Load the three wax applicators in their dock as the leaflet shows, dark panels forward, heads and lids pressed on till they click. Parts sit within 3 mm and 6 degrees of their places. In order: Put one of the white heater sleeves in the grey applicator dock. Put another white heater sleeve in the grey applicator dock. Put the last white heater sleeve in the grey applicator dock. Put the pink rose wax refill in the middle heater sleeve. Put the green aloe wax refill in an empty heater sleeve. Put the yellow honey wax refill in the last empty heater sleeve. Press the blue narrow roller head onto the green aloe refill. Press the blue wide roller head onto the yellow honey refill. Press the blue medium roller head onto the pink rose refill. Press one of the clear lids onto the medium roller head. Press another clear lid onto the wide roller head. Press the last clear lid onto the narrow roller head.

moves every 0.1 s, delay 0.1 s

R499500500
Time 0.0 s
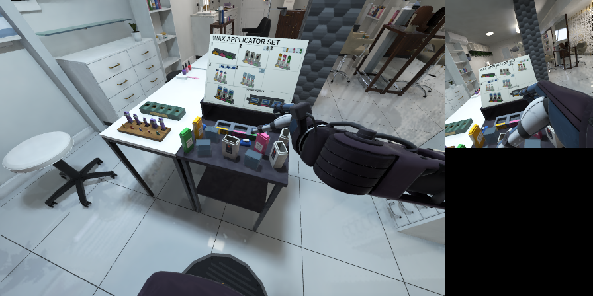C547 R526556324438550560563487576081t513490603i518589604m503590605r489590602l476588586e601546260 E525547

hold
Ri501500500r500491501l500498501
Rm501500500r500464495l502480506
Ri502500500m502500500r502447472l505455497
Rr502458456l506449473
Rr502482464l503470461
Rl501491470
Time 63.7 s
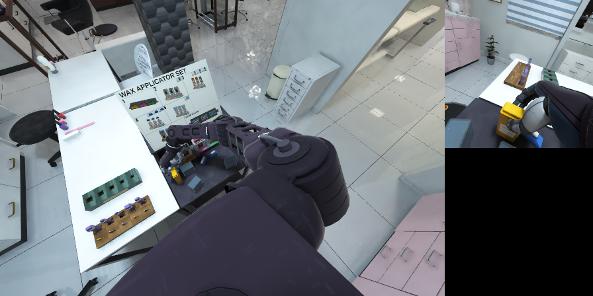C561 R440670310520591464413500450022t513521605i520555605m505555606r492534556l482532550e505601320 E456561

Rt500505499i500498500m500498499
Rt501508498i499498499m500497498r500500498l501501498
hold
R500498499t500509498i499496499m500495499r500500497l501500498
R500486499i500495499l500500498
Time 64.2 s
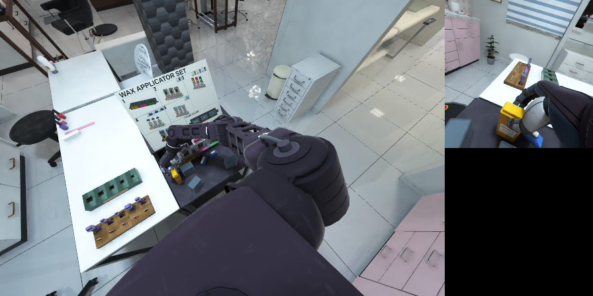C561 R440670310520591464413500450021t513522605i520555606m506555606r492534553l483533548e505601320 E456561

R500470499
R500454500500501500500m499494498r499500498
R501446501500503500500e521476522
R503445508500512500500t501509498r500501498l500501499
R505452515500521500500
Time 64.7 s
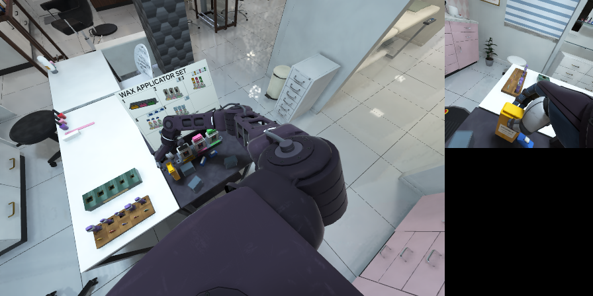C561 R440653311519591464412500453020t512522605i520554606m505554606r491533551l482533546e512596326 E456561

R507468523499530500500
R508483526499534500500
R509493527499536500500
R508494527500536500500
R508494526500536500500
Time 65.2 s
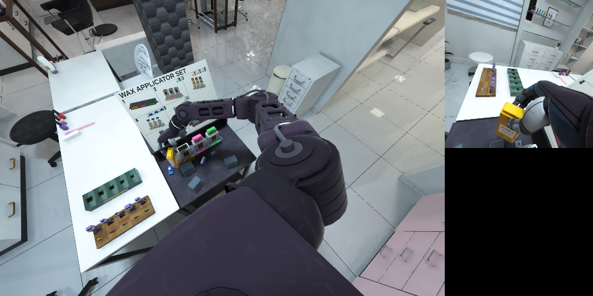C561 R444641324496591460400500510020t513522605i520554606m505554606r492534550l482534545e533587332 E456561

R508494526500536500500
R508494526500537500500
R508494526500536500500
R507496525500535500500
R506498523500533500500
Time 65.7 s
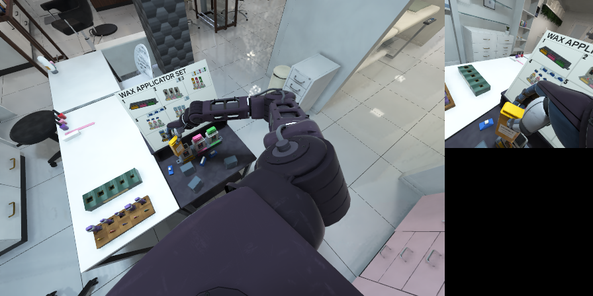C561 R447638338474591469424500565020t513522605i520554606m505554606r492534550l482534545e542587330 E456561

R505504517500526500500
R503509511500518500500
R502509505500510500500
hold
R500501499
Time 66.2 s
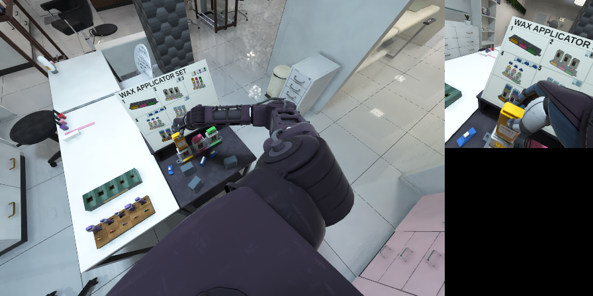C561 R449641344466591477445500583020t513522605i520554606m505554606r492534550l482534545e543592327 E456561

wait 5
R499499499
hold
hold
hold
R499500498
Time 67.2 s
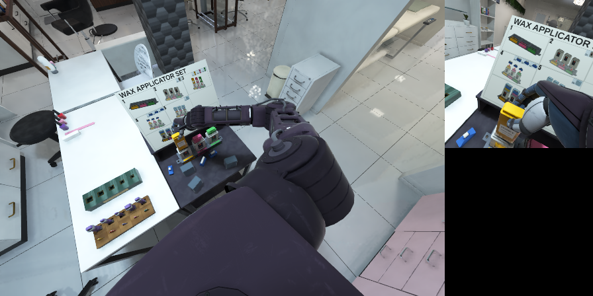C561 R448641344466591477445500583020t513522605i520554606m505554606r492534550l482534545e543592327 E456561

R498502498501499500500
R499503498
R500504499
R500507499
R500512499
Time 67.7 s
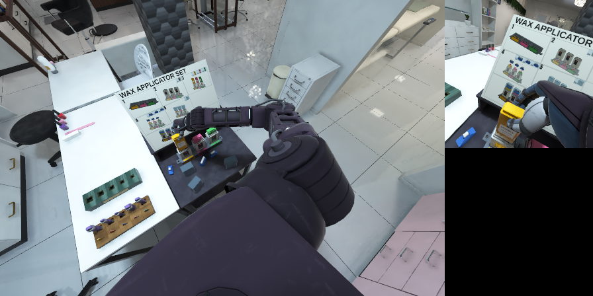C561 R448643344466591477444500583020t513522605i520554606m505554606r492534550l482534545e543592326 E456561

R500520499
R500528499e495509495
R499536499
R500539499
R500533498
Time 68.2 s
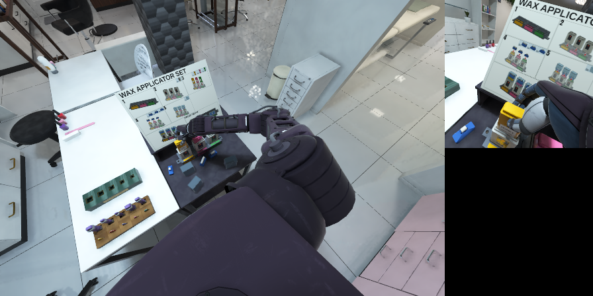C561 R448656344466591477444500583020t513522605i520554606m505554606r492534550l482534545e541596324 E456561

R500523499
R500512499
R500506499
R500502499
hold
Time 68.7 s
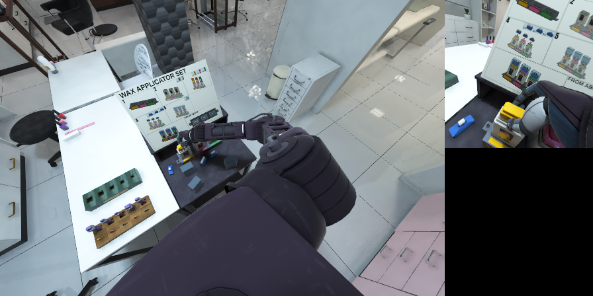C561 R448665344466591477444500583020t513522605i520554606m505554606r492534550l482534545e538601321 E456561

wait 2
Rt501504499i499497499m500497499
R500498499t501500500i500499500m500499500
Rt500498500i500502500m500502500
R499497499t500496500i500505500m500505500
R499486499t500491499i500512499m500512499r500500501l500500501
R498475498501498499500t500488499i500514499m500515499r500500503l500499502
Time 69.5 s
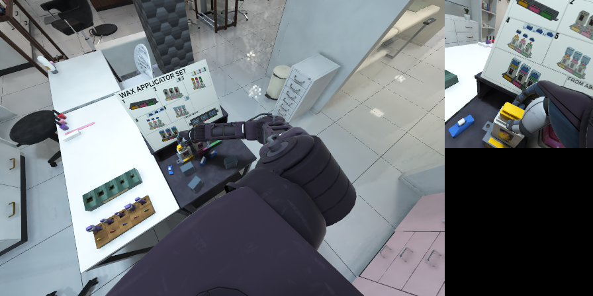C561 R448664343466591477444500583025t513519605i520557606m505557606r492534550l482534545e538601321 E456561

R494470494504491495500t500492500i500510500m500510500l500499503
R489476488507482491500m500505500r500500503l501499502
R484494483510475489500m500501500l501499502
R481513480512471488500r500500502l500500501
R481525479514469489500l500500501
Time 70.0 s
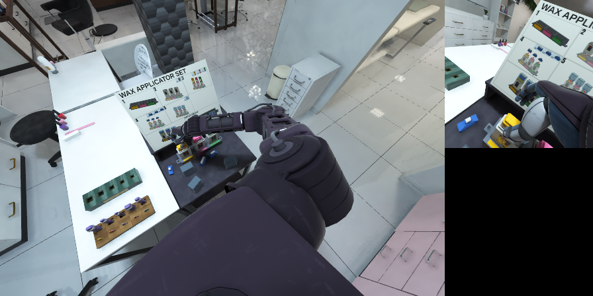C561 R444656339482597481425499566050t513508605i520570605m505570606r492534554l482533549e532595327 E456561

R482527479516469491500l500500501e468501502
R482528479517470493500
R483528479518470494500
R483528478518470496500
R484528478518470497500
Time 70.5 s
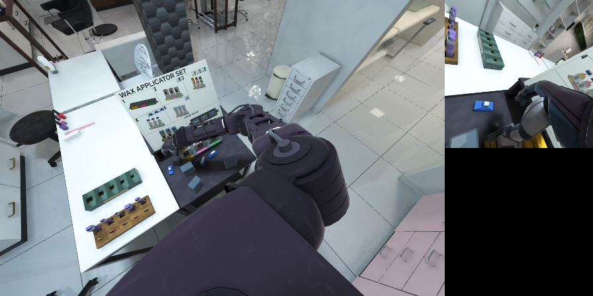C561 R436669330501600505402500519050t513508605i520570605m505570606r492534555l482533550e517597326 E456561

R485527479517471500500
R486525481516473501500
R489521484513478502500
R493515488510484502500
R497508493
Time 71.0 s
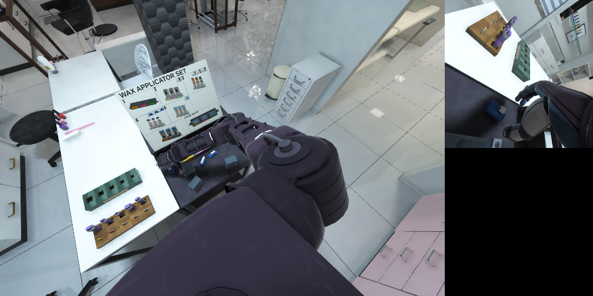C561 R429681323494596529402500478050t513508605i520570605m505570606r492534555l482533550e509601321 E456561

R499503497502497501500
hold
hold
hold
R500511499t500504500i500495500m500495500
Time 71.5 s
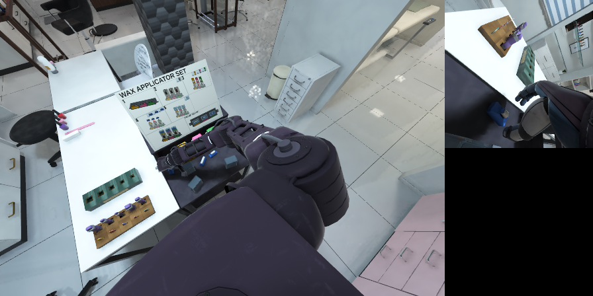C561 R428683321490594533404500470050t513508605i520570605m505570606r492534555l482533550e508602320 E456561

R500523499
R500529498t500504500i500495500m500495500
R499525499t500504500i500495500m500494500
R500516499t500504500i500495500m500494500
Rt500504500i500494500m500494500
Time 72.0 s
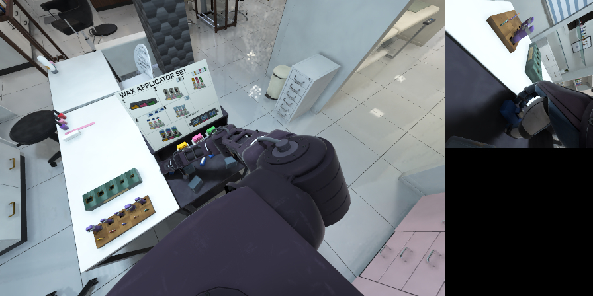C561 R428693321490594532404500471037t513513605i520563606m505563606r492534555l482533550e504606314 E456561

Rt499505500i500494500m500494500
Rt499505500i500494500m500494500
Rt500506500i500494500m500494500
Rt500506500i500494500m500494500
Rt500501499i500493499m500499499
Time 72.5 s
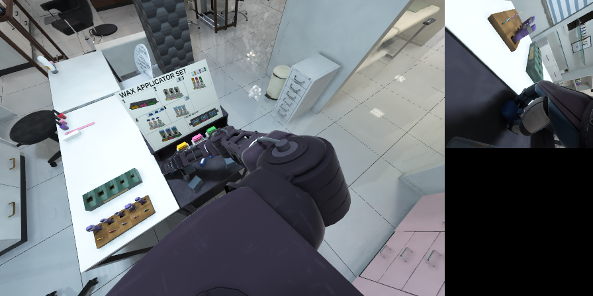C561 R428694321489594532404499471022t513520605i520555606m505554606r492534555l482533550e503607313 E456561

hold
Rt501514496i499494498m500493497r500500499l500500499
Rt503527492i498490497m499488496r500500497l500500498
Rt504533487i498486494m499485493l501500498
R500498500m499485493l501500498
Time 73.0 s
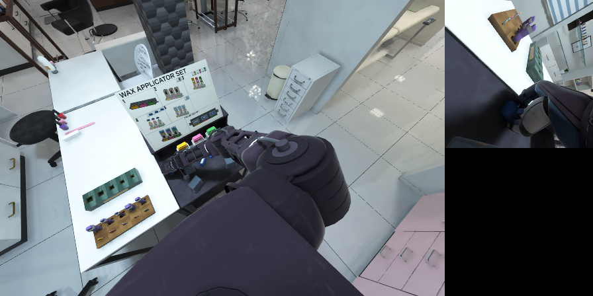C561 R428694321490594532404500471019t512522604i520553606m505553605r492534553l482533548e503607313 E456561

R499488500r499500498l501500498
R499474499t503527490i497487495m500486493r499500498l500500498
R499458499t502522493i497489497m500488495r500500498l500500498
R499449499t502524492i498489496r500500498l500500498e518475528
R500445499t503527490i498487495m499486493r500500498e514471528
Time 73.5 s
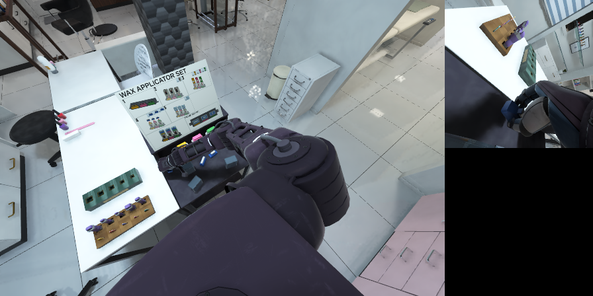C561 R428680322490594533404500471019t513522605i520553606m505553606r492534550l482533545e509601321 E456561

R501443500500501499500t503529489i498485495m499485493r500501498l500501499
R507445505500505499500t503530487i498485494m500484492l500501499
R515449512500510500500
R529463523500520500500r500501499l500501499
R540479533499528500500
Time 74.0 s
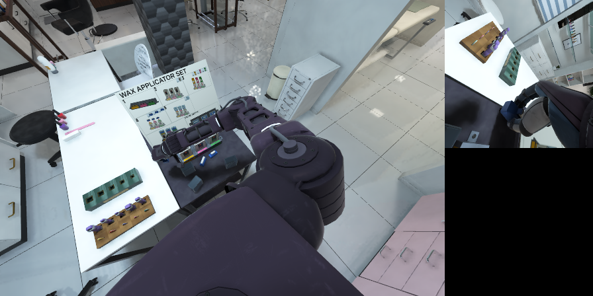C561 R434655326494594534401500484018t512521604i521552605m508552605r492535548l482534544e520590331 E456561

R548492539499532500500e540498501
R550498542500534500500t504531488i497487496l500501499e537497500
R550500543501534500500e533496498
R550501542501534499500e529496497
R550500542500534499500e526494498
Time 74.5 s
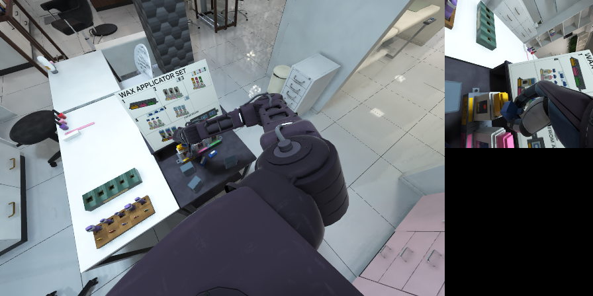C561 R456653345511594532406499534018t512521604i520552606m508552605r492536547l482535542e535589331 E456561

R550501542500534499500e522494498
R548502541501533500500t505531488i498487495m496484492e518494498
R544504538501530500500
R533508528501523500500
R522511518500515499500t504528489i497488495m499486493r499501499
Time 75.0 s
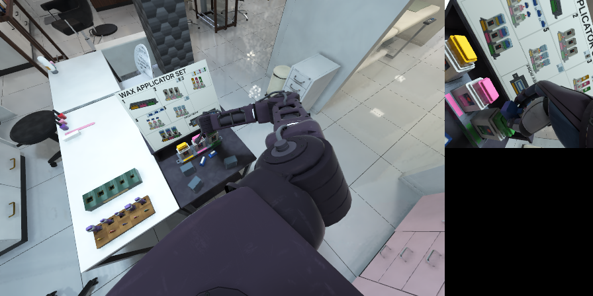C561 R480655364526594521437500577018t513522605i521552606m506552605r492536547l482535542e545586330 E456561

R510509507500507499500t503524492i498490496m499488494
Rt503523493
hold
Rm499489495
R499500499
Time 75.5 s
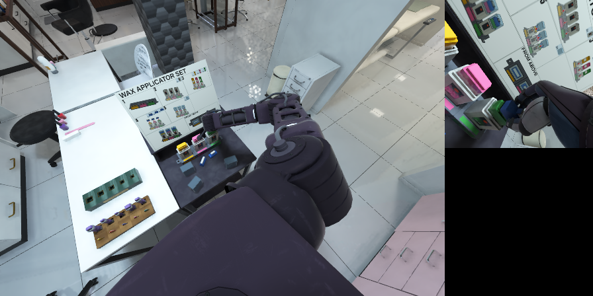C561 R484657367528594519445500583019t515521605i521553605m505552605r491536547l481535542e546587329 E456561

R498500500
R497500501500499499500
R497500501500498499500t501523492i498490497
R498501500
R499503499
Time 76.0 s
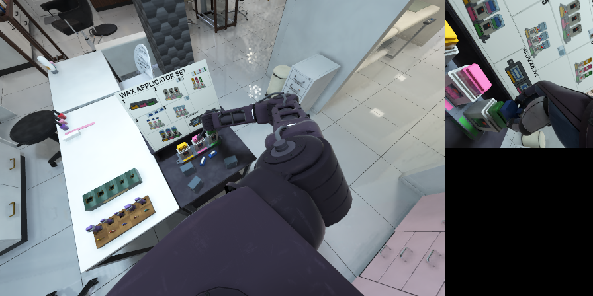C561 R483658368529594519443501582019t514521605i520553605m504552605r491536547l481535542e545587329 E456561

R500505499
R500506499
R500506499t500523492
R500508499t500524492i498488496m500488495
R500511499t501527490i498487496m500487494
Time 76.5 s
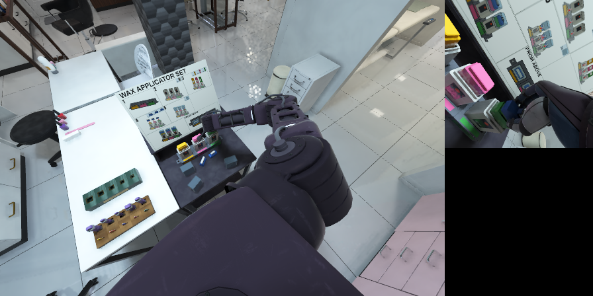C560 R483660369529594520443500582019t513521605i520553605m504552605r491536547l481535542e544588329 E456561

R501514499t503530488i498486495m500486493
R501516499t504531488m500485493
R501516499i498486495m500486494
R501513499
R501514499
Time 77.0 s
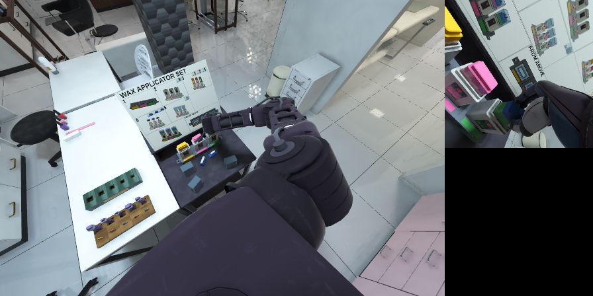C560 R483662369528594520443500582018t511521605i520551605m505552604r491536547l481535542e543590329 E456561

hold
R501510499
R502503499
R501499499
R501494499
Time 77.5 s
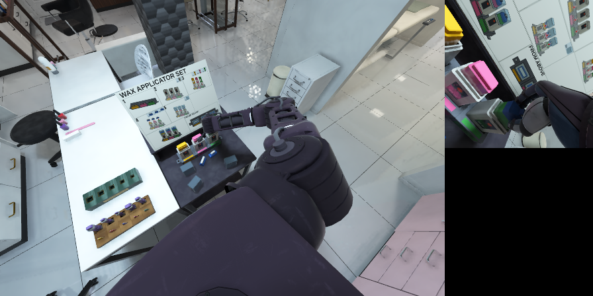C561 R483662369529594520443500582018t512521605i520552605m506552605r491536547l481535542e544590328 E456561

R500493499
R500494499t503528489i498487495m499487494
Rt502523492i498489496m499489495
hold
hold
R500503499
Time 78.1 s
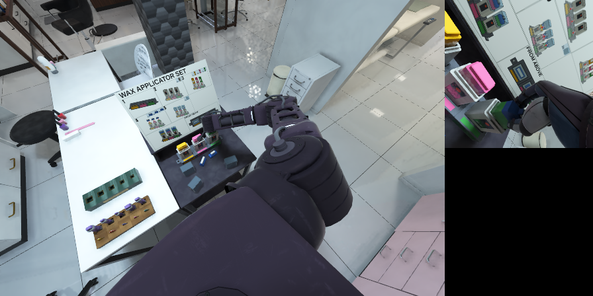C561 R483660368529594519443501582019t512521605i520552605m506552605r491536547l481535542e544589328 E456561

R500505499
R500505499
hold
hold
R500500499t501519494i499492497m499491496
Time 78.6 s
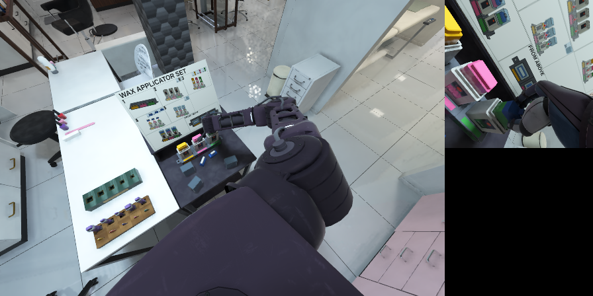C561 R483662368529594519443501582019t512521605i520552605m506552605r491536547l481535542e544589328 E456561

Rt500507499i500497499m500497499
Rt500499500i500501500m500501500
R499497499t500497500i500503500m500503500
R499486499t500496499i500505500m500505500
R499473497500499500500t500486499i500518500m500518500r500499503l500499503
R496465488501494499500t501489500i500515500m500515500e511481507
R492467475502487497500t501494500r500498505l501498505
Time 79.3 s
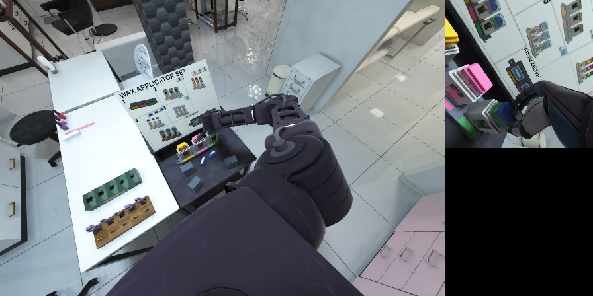C561 R483655367529594520442501582042t512511604i520565606m506565605r491536548l481535544e547585329 E456561

R486486458504477495500m499503500r500499502l500499502
R482508445506469494500t500501500r501498503l501498503
R479523436507465495500r501499503l501499502
R480527438507466496500
R485535453506475498500l500500501
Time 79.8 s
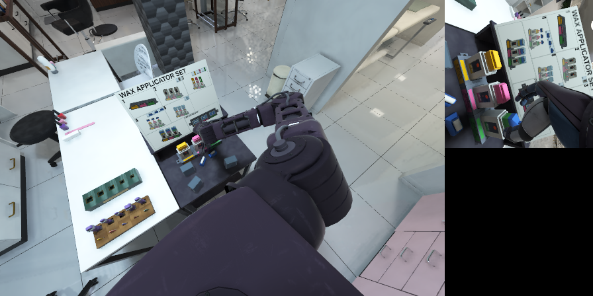C561 R476653348524590537416500554050t513508604i520570605m505570605r492533553l482532548e548587328 E456561

R491544471504484499500r500500501e490523488
R496550487l500500501e488522488
R499550496l500501501
R500543499
R500534499
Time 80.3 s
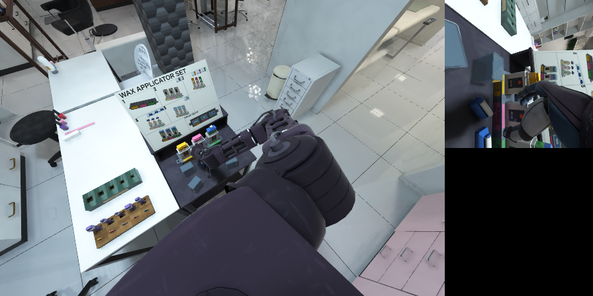C561 R472674335515587548405500530050t513508604i520570605m505570605r492533555l482532550e542598322 E456561

R500519499
R500508499
R499500499500499500500
hold
hold
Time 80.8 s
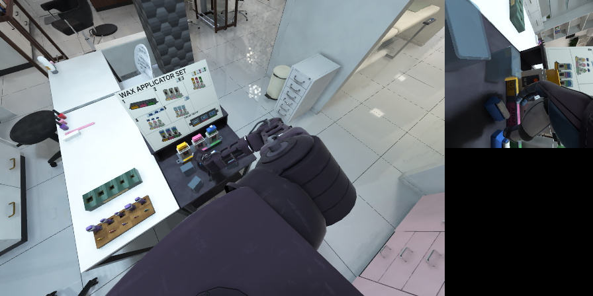C561 R472683335515587548405500530050t513508604i520570605m505570605r492533555l482533550e540603319 E456561

R500512500t500505500i500495500m500495500
R499523500
R499529499t500505500i500495500m500495500
R499524499t500504500i500495500m500495500
R500516499t500504500i500495500m500495500
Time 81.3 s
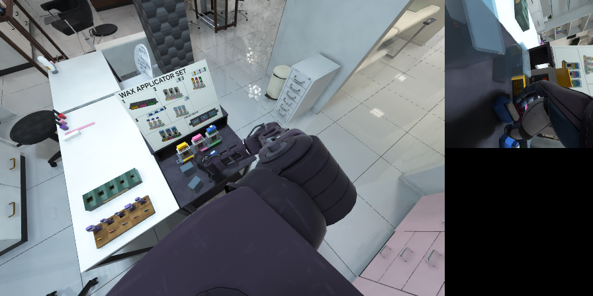C561 R472691335515587548405500530039t513513605i520565605m505565605r492533555l482533550e537608315 E456561

Rt500504500i500495500m500495500
Rt500504500i500495500m500495500
Rt500504500i500495500m500495500
Rt500504500i500495500m500495500
Rt500505500i500494500m500495500
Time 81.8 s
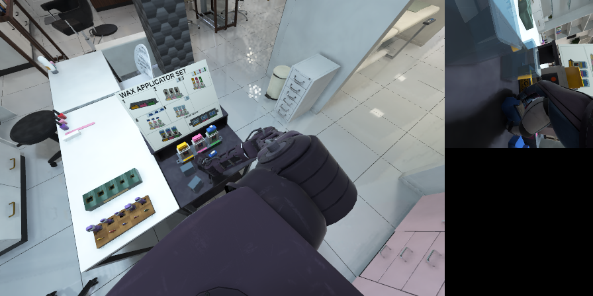C561 R472694335514587548405499530027t513518605i520559605m505558605r492533555l482533550e536609314 E456561

Rt500505500i500494500m500495500
Rt499500500i500494500m500499500
Rt500501499i500497499m500498499
Rt501513497i500493498m500494498l500500499
Rt502525492i499489496m500489495r500500498l500500498
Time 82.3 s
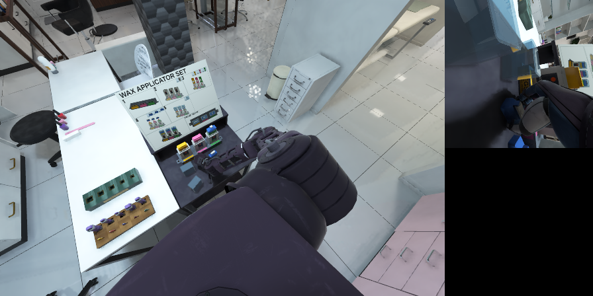C561 R472694335514587548405499530022t513520605i520555606m505554606r492533555l482533550e536609314 E456561

R500499499t503531487i498486494m499485493l501500498
R500489499t503530488i498485495r500500497l501500498e503492508
R500476500t503526490i498487495m499487494l501500498
R499461500t502521493i499489496m501489495r500500498l500500498
R499452500t502524492i498487496m501488495r499500498l500500498
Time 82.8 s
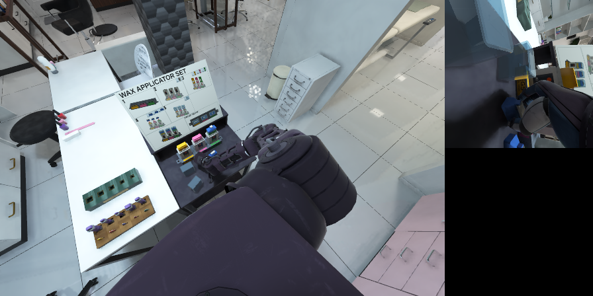C561 R472690335515587548405500530018t513523604i520554605m504553605r492533552l483533547e537606316 E456561

R498446500500501500500t502527489i498486495m500487494r499500498l500500498
R495446502500504500500t503529488i498485495m499485493r500500498e508477517
R485450505501512500500r500501498l500501498e493487513
R476457508501519501500e478497508
R476472506500518501500
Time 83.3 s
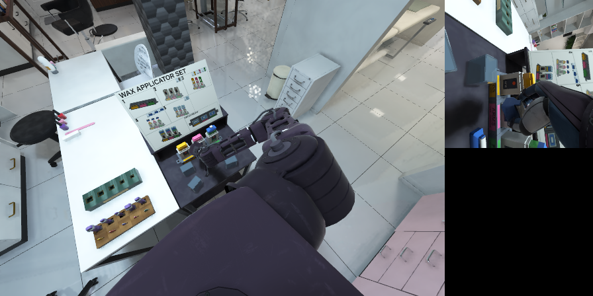C561 R469665336517587547407499536018t513523604i520554605m505553605r492533549l482533544e542596324 E456561

R482486505500513501500
R487494504501510500500t503526490i498486495m499487494r500501499l500501499
R487496503501509501500t502521493i498489497m499489496e486513492
R486495502501508501500e492528477
R480494500501507502500i498489496r500501499e494546455
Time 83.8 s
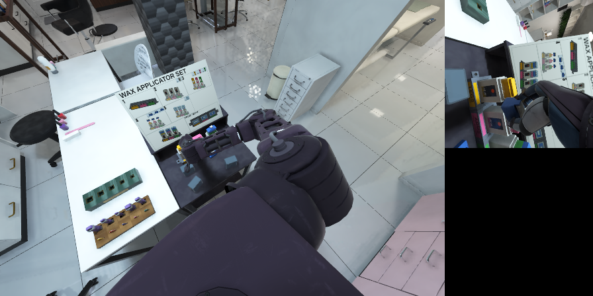C561 R460657339526587542418497558018t513523604i520554606m505553606r492535547l482535543e531603321 E456561

R485494502502508501500t502523491i498487495m500488494e490558430
R487496508502515500500t503526490i498486495m500487494e471555419
R484497512502523500500t503529488i498485494m500485493e446540421
R479501510502523500500e439520443
R480507506502517500500e452505467
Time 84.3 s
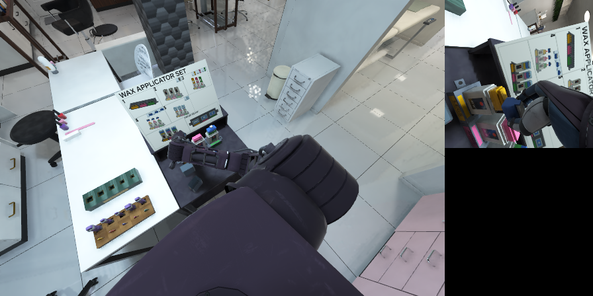C561 R452655343534587535435496576018t513523604i520554605m505553605r492536547l482535543e514623289 E456561

R488508503502509500500
R495503501502504500500
Ri498486495m499486493
Rt502521493i499489497m500490496r499501500
hold
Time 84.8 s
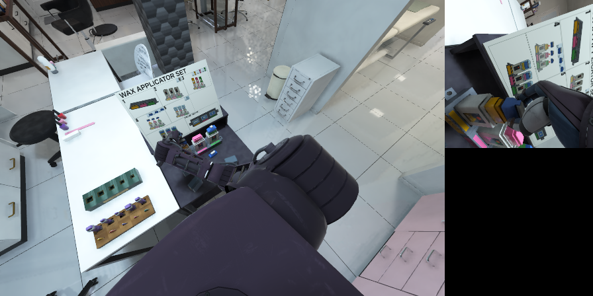C561 R449657344539587531445495583018t513523604i520554605m505553605r492536547l482535543e507623285 E456561

hold
Rm499489495
R500500500
hold
R499500500
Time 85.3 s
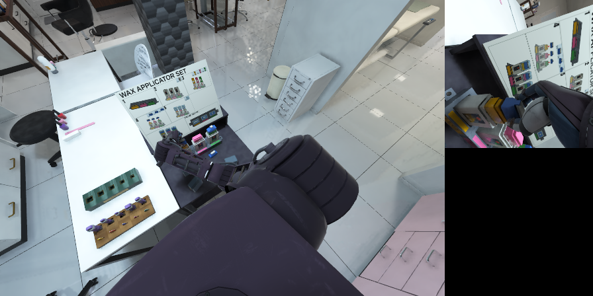C561 R449657344539586532445494583018t513523604i521554606m505553606r491536547l482535542e508623286 E456561

hold
hold
hold
R499500498501498499500
R498501497501496497500
R498502498501496497500
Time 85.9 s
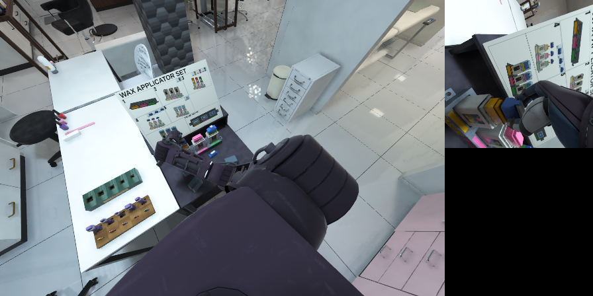C561 R448657344539586532444494583018t513523604i521554606m505553606r491536547l482535542e508623286 E456561

R499502499
R499503499
R500505499
R499506499
R500507499
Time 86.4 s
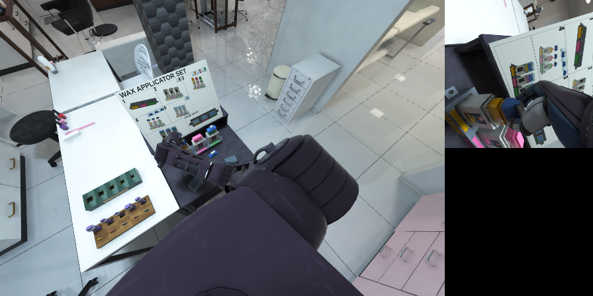C561 R448659344540585534441495581018t513523604i521554606m505553606r491536547l482535542e508623286 E456561

R499509499t504525491i497487495m499488494
R500512499t505527490i497486495m499486494
R500514499t506530488i498485495m500485493
R500515499
R500515499t505529488
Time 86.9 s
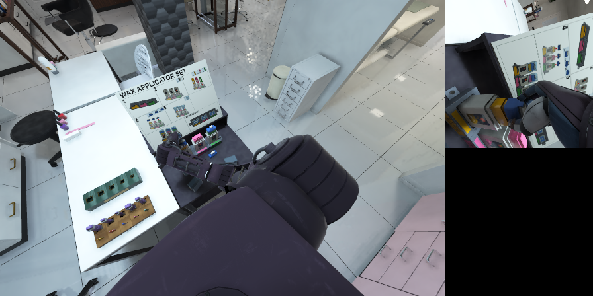C560 R447661345540585535441494581018t511523604i519553605m505553605r491536547l482535542e507623286 E456561

R501513499
R501513499
R501512499
R501507499
R501501499
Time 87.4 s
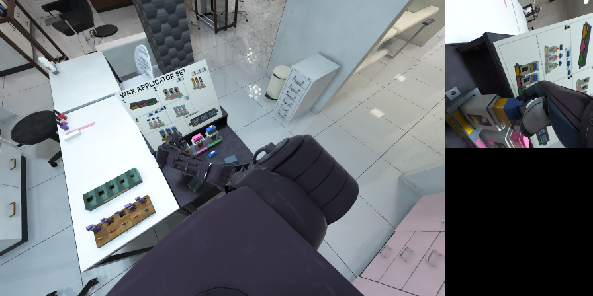C560 R447662345540585536441493581018t509523604i520553605m506553605r491536547l482535542e506623287 E456561

R501497500
R500494500
R500494499
Rt502522493i498489496m498489495
Ri498490496
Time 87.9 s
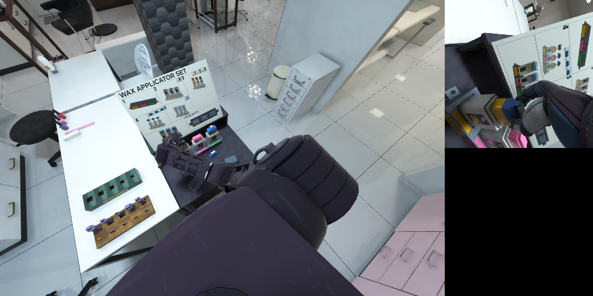C561 R448660344540585534441495581018t511523604i520553606m507553605r491536547l482535542e508623285 E456561

hold
hold
R500502499
R500504499
hold
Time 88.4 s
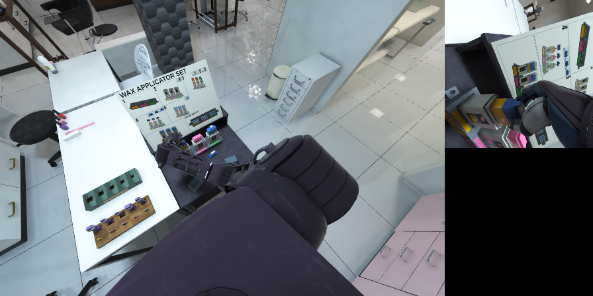C561 R448661344540585534441495581019t511522604i520553605m505554605r491536547l482535542e508623285 E456561

R499501499
hold
Rt501522493i499490497
hold
Rt501511497i499495499m500494498
R500499499t501500500i499500500m500499500
